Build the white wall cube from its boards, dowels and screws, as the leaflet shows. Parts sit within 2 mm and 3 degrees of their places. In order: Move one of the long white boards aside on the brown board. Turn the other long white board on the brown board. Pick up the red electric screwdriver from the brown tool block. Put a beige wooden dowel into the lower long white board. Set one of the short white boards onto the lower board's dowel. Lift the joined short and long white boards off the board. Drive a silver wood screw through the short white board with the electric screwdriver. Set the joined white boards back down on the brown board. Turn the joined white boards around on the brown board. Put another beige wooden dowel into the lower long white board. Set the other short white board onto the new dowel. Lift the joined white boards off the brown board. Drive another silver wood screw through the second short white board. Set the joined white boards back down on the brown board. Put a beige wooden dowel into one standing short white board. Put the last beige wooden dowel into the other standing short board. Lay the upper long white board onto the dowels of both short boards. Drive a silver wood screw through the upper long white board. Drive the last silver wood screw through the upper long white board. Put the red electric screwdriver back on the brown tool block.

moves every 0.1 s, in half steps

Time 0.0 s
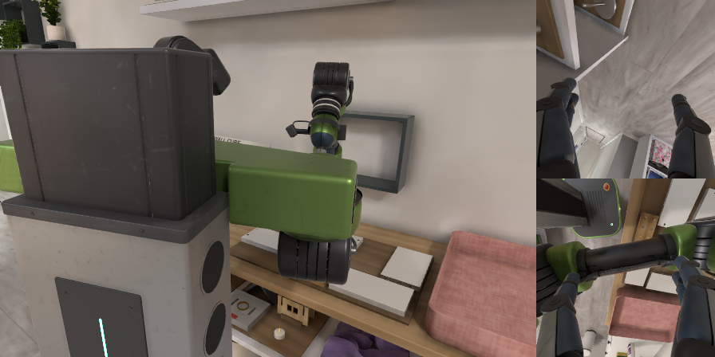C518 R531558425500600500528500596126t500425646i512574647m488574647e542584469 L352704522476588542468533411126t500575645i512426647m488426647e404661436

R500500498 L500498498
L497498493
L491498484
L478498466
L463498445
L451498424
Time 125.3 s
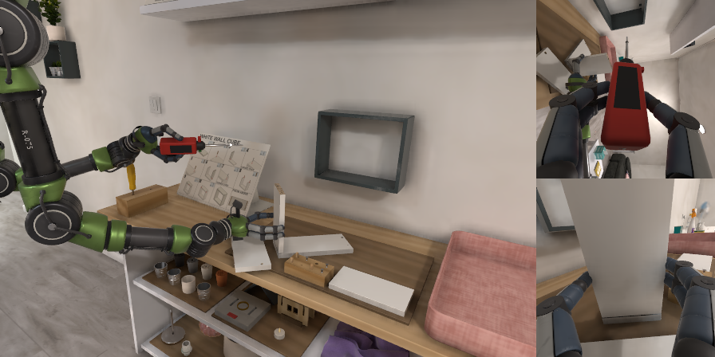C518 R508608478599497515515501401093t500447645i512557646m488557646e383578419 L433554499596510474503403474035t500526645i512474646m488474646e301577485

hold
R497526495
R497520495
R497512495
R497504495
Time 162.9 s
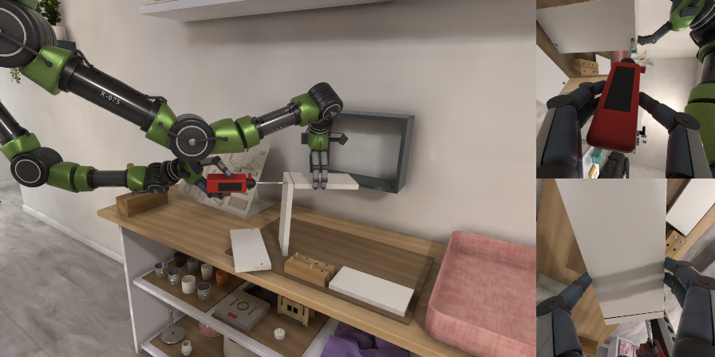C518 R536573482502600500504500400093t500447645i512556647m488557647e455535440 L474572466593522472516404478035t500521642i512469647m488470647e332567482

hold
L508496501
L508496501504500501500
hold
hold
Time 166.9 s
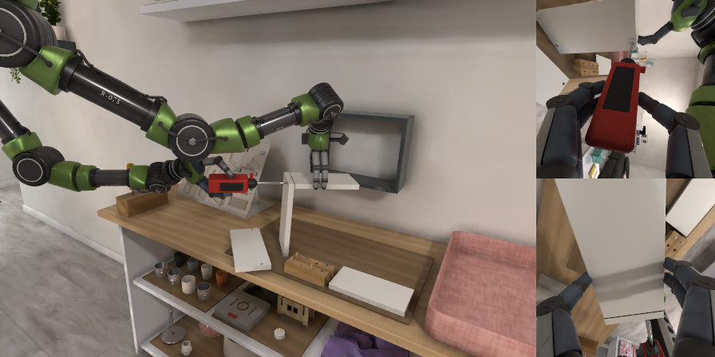C518 R537573482502600501505501400093t500446645i512556647m488557647e455535440 L475572466593523472517404477035t500521642i512469647m488469647e334566482

hold
L510496502502500500500
hold
hold
L509496504
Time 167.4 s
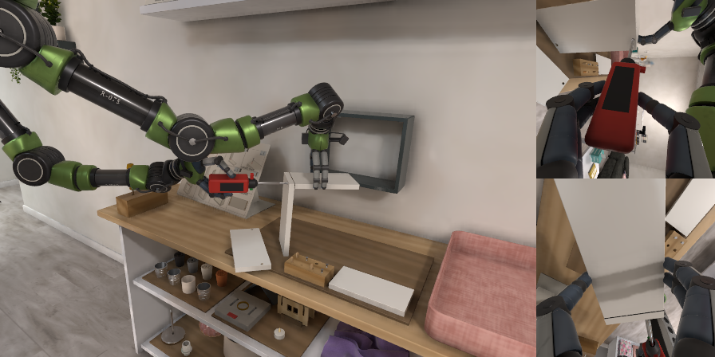C518 R537573482502600501505501400093t500446645i512556647m488557647e455535440 L475572466593523471517404478035t500521642i512469647m488469647e334566482

hold
hold
hold
L510496502
hold
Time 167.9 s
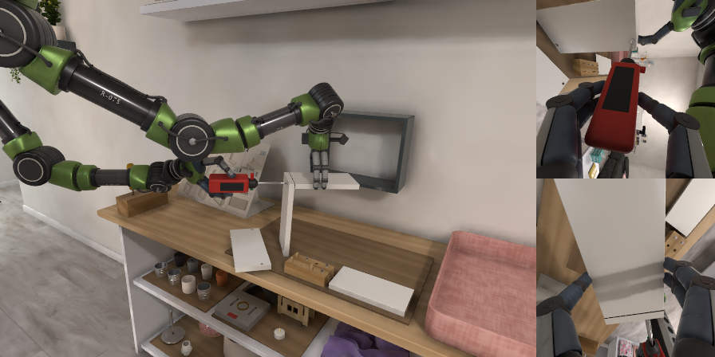C518 R537573482502600501505501400093t500446645i512556647m488557647e455535440 L476572466593523471517404478035t500521641i512469647m488469647e334566482

L510496502
hold
hold
hold
hold
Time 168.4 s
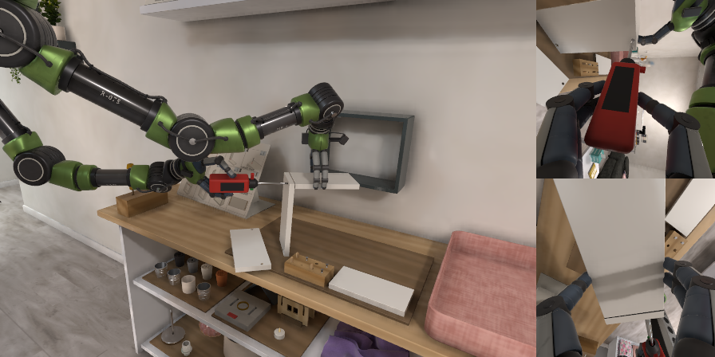C518 R537573482502600501505501400093t500446645i512556647m488557646e455535440 L476572466593523471517404478035t500521641i512469647m488469647e334566482

hold
hold
hold
hold
hold
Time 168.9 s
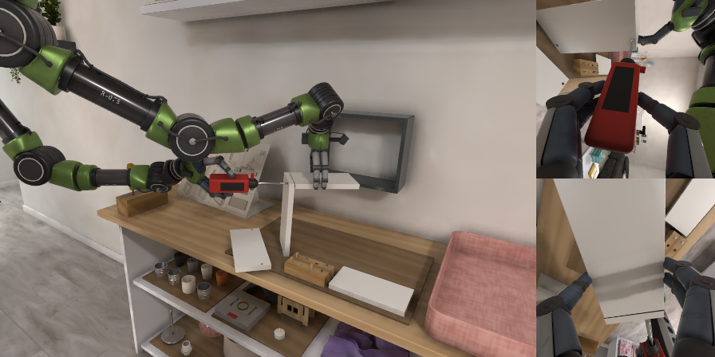C518 R537573482502600501505501400093t500446645i512556647m488557646e455535440 L476572466593523471517404478035t500520641i512469647m488469647e334566482

hold
hold
hold
L509496504
hold
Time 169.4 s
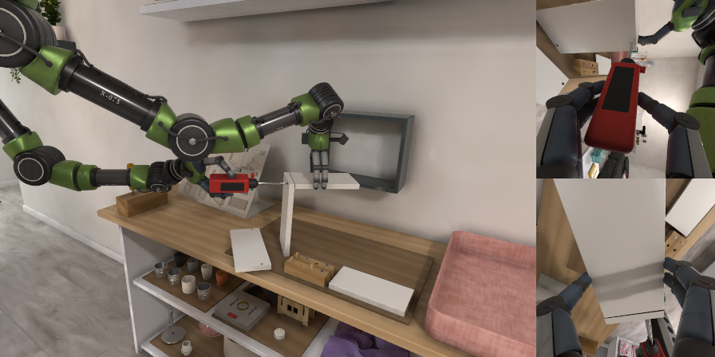C518 R537573482502600501505501400093t500446645i512556647m488557646e455535440 L476572466593523471517404478035t500520641i512469647m488469647e335566482

hold
L510496502504498501500
hold
L510496502
hold
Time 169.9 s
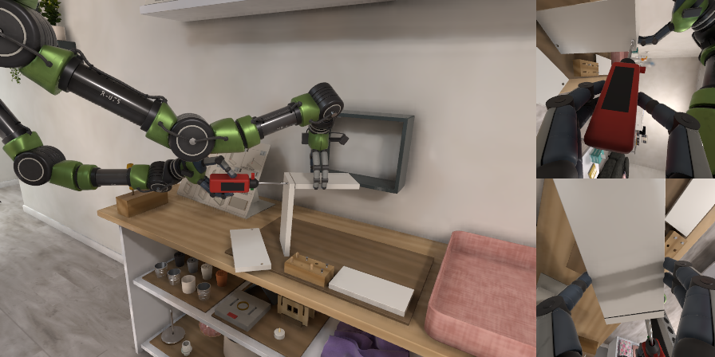C518 R537573482502600501505501400093t500446645i512556647m488557646e455535440 L476571466593524472518404478035t500520641i512468647m488469647e335566482

hold
L511498504
hold
hold
hold
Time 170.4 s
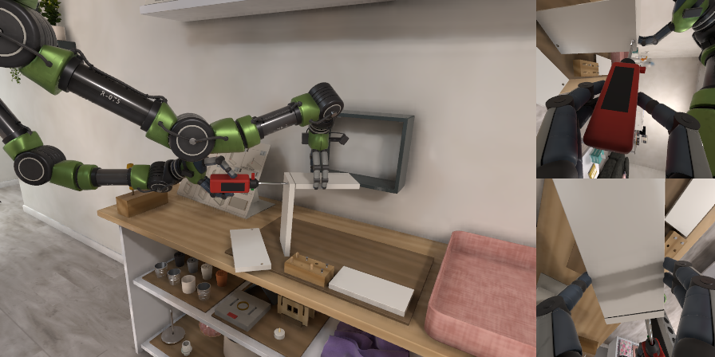C518 R537573482502600501505501400093t500446645i512556647m488557646e455535440 L476572466593524472517404478035t500520641i512468647m488469647e335566482

hold
L512496502
hold
hold
hold
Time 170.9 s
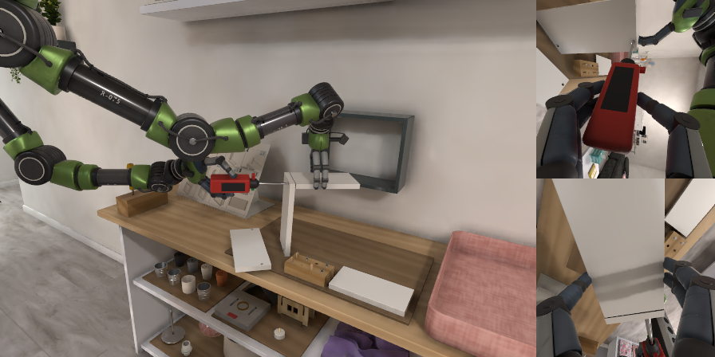C518 R537573482502600501505501400093t500446645i512556647m488557646e455535440 L477572466593524471518404478034t500520641i512468647m488469647e335566482

hold
hold
hold
hold
hold
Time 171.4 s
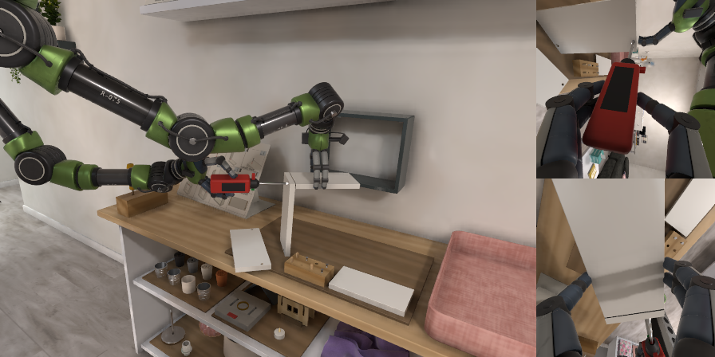C518 R537573482502600501505501400093t500446645i512556647m488557646e455535440 L477572466593524471518404478034t500520641i512468647m488469647e335566482

hold
hold
hold
hold
hold
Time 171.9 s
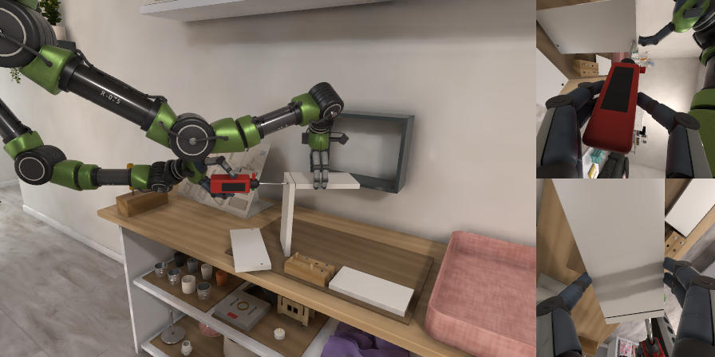C518 R537573482502600501505501400093t500446645i512556647m488557646e455535440 L477572466593524471518404478034t500520641i512468647m488469647e335566482

hold
hold
L509496504
hold
hold
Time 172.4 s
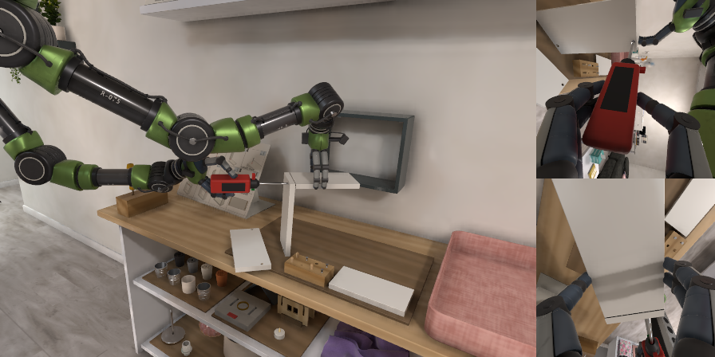C518 R537573482502600501505501400093t500446645i512556647m488557646e455535440 L477572466593524471518404478034t500520641i512468647m488468647e335566482

L512496502
L512496502504500503500
hold
hold
L511496504
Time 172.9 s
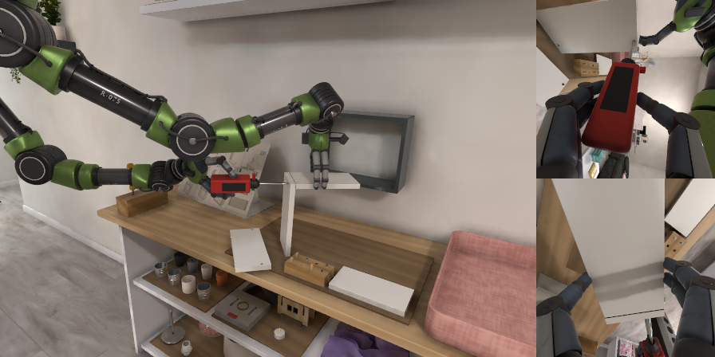C518 R537573482502600501505501400093t500446645i512556647m488557646e455535440 L477572466593524471518404478034t500520641i512468647m488468647e336565482

hold
hold
hold
hold
hold
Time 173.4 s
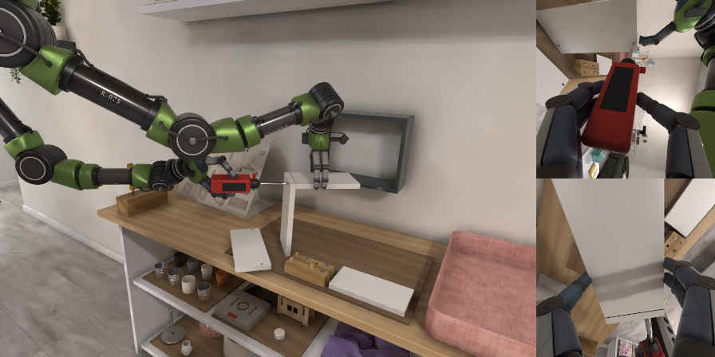C518 R537573482502600501505501400093t500446645i512556647m488557646e455535440 L477572466592524471518404478034t500520641i512468647m488468647e336565482

hold
hold
hold
hold
hold
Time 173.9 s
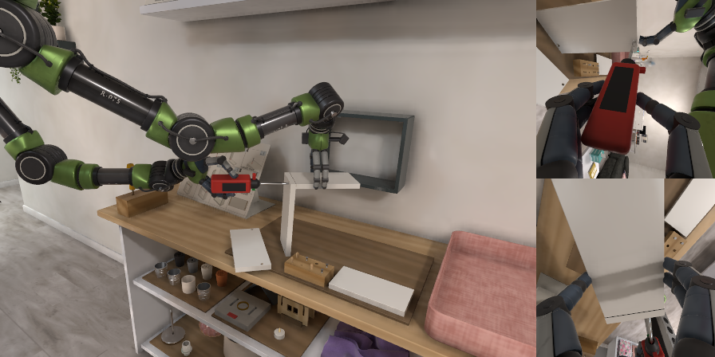C518 R537573482502600501505501400093t500446645i512556647m488557646e455535440 L477572466593524471518404478034t500519641i512468647m488468647e336565482

hold
hold
hold
hold
hold
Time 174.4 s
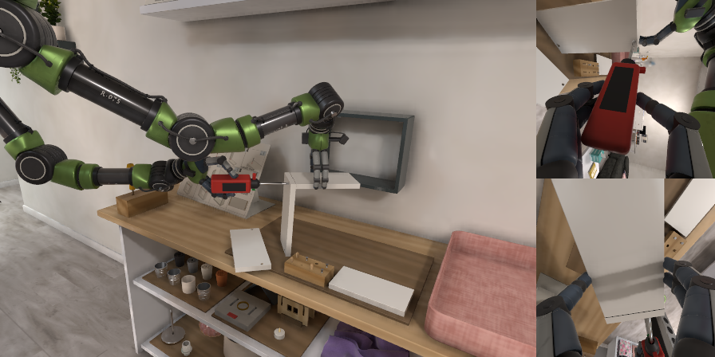C518 R537573482502600501505501400093t500446645i512556647m488557646e455535440 L477572466593524471518404478034t500519641i512468647m488468647e336565482

hold
hold
hold
hold
hold
